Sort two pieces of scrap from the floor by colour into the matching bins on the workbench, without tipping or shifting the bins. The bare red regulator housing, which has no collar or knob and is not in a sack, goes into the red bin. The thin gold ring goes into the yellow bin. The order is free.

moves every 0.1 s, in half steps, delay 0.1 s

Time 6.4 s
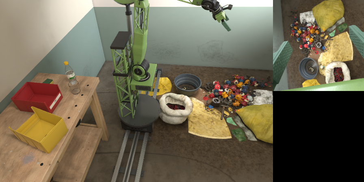C543 R653662586567574506485522404104e504602624

hold
B500499504
B500496515
B500491529
B500487542
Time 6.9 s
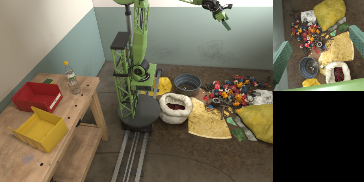C543 R655662593567574509489522403104e504602624

B499483553
B498481562
B498479568
B496478571
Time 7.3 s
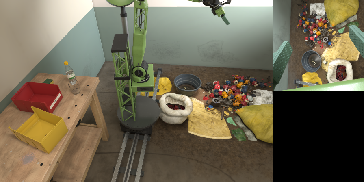C543 R657662618564574521507522403104e503602621

B494479572
B494480569
B494482562
B494485553
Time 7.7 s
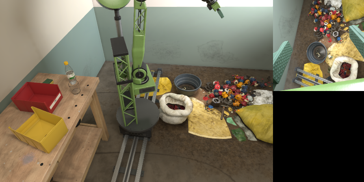C543 R652662648558574534527522406104e500602618

B494488542
B496492530
B498496516
hold
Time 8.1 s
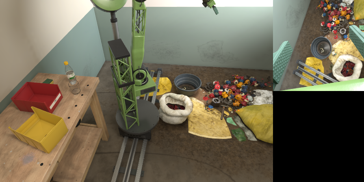C543 R647662661555574540536522410104e499602617

hold
hold
hold
hold
R507532508498500501462
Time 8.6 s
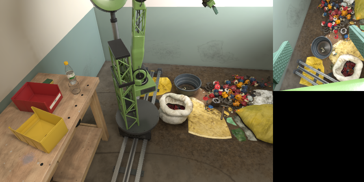C543 R647662661555574540536522410104e499602617

R515568515497502502500
R523596521494502506500
R522608522490500508500
R523618524487498510500
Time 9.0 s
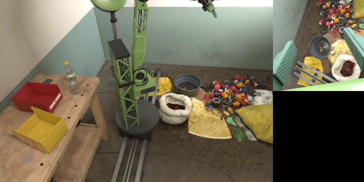C543 R650678665553577537535520408071e509603620

R521620525485496510500
R521620525483494511500
R523620524482492512500
R523618524482492512500
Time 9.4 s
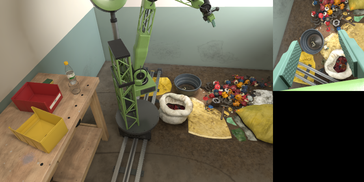C543 R655705670545585529537512408066e526607626

R523618524484492513500
R521620525485492510500
R523618524485494510500
R521616525489494509500
